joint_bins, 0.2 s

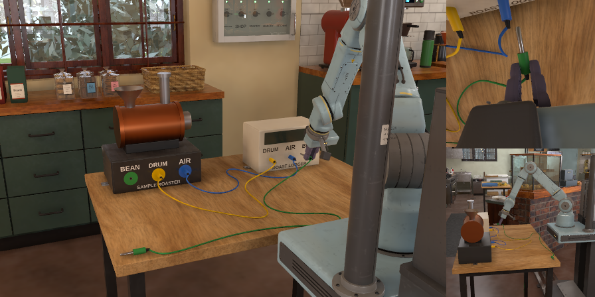R joints 25 40 13 116 -10 0 -9, 585 -118 876, 43 2 -90, 3 -100 0, 12. Torso joints 529. Camera -625 671 1344, 88 -36 -30, -38 -93 0

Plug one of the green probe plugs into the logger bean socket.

137 139 130 112 125 134 124 0 128
